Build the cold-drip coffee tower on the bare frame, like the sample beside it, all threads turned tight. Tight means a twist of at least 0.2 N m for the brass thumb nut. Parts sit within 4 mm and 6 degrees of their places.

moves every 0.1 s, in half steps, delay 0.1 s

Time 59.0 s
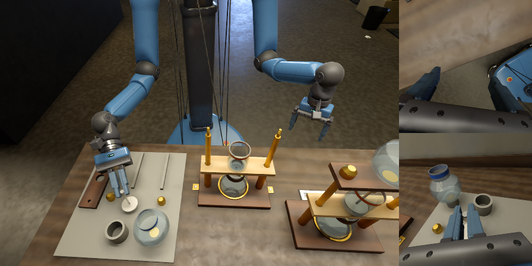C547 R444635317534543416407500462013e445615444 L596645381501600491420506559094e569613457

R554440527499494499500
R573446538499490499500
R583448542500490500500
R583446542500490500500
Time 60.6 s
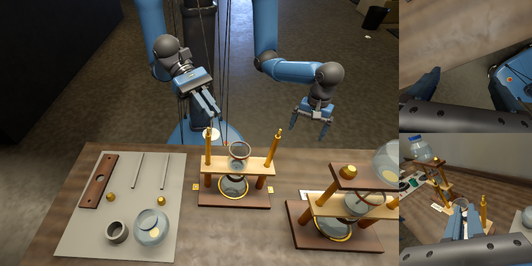C547 R513589348556543429421500438013e461615446 L596645381501600491420506559094e569613457

R562484454499494499500
R546498436
R528504442
R514504457500500500500
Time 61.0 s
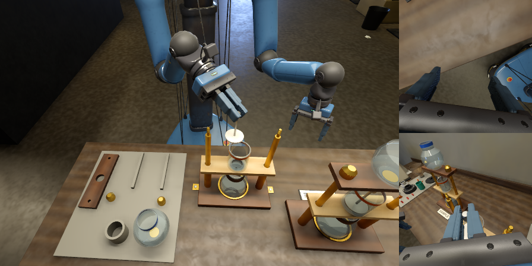C547 R526586337559542431424500435013e467610435 L596645381501600491420506559094e569613457

R506502478
R500500494
hold
hold
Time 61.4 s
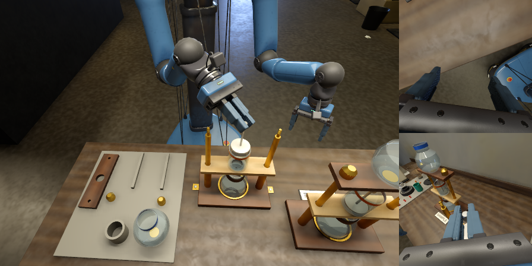C547 R527587333559542431424500435013e468609433 L596645381501600491420506559094e569613457

R500508500
R501518501
R501522501
R500524500
